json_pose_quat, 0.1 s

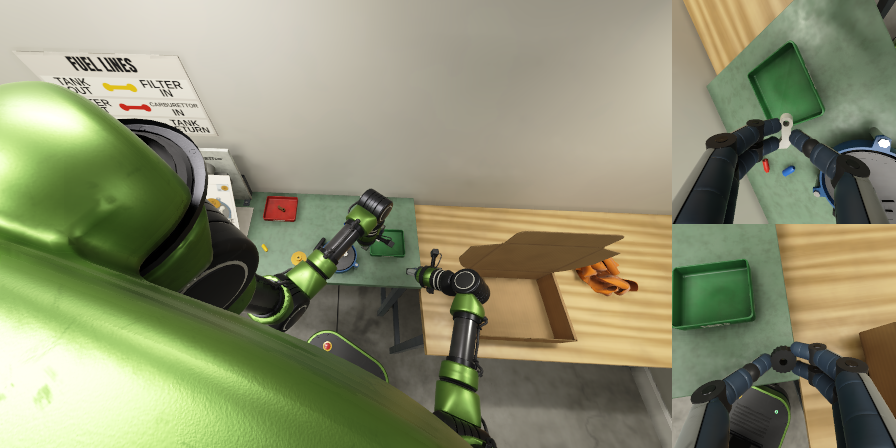R 494 -44 74, 43 18 -88, 46 -89 4, 18, tips 0 -21 145, 12 15 146, -12 14 146. L 502 150 107, 43 -7 -90, -90 4 -44, 8, tips 0 14 144, 12 -11 146, -12 -11 147. Base. Head 33 61. Camera 87 36 954, 40 26 -88, 55 -83 0
{"right": {"position": [0.494, -0.044, 0.074], "rotation": [0.036, -0.942, -0.233, -0.239], "gripper": 0.018, "thumb": [0.000, -0.021, 0.145], "index": [0.012, 0.015, 0.146], "middle": [-0.012, 0.014, 0.146]}, "left": {"position": [0.502, 0.150, 0.107], "rotation": [0.136, -0.671, 0.707, -0.179], "gripper": 0.008, "thumb": [0.000, 0.014, 0.144], "index": [0.012, -0.011, 0.146], "middle": [-0.012, -0.011, 0.147]}, "base": [0.000, 0.000, 0.000], "head": [0.584, 1.073]}

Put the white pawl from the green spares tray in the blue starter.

{"right": {"position": [0.494, -0.045, 0.074], "gripper": 0.003, "thumb": [0.000, -0.010, 0.142], "index": [0.012, 0.007, 0.143], "middle": [-0.012, 0.006, 0.143]}, "left": {"position": [0.484, 0.164, 0.111], "rotation": [0.111, -0.784, 0.576, -0.201], "gripper": 0.000, "thumb": [0.000, 0.004, 0.140], "index": [0.012, -0.003, 0.143], "middle": [-0.012, -0.002, 0.143]}}
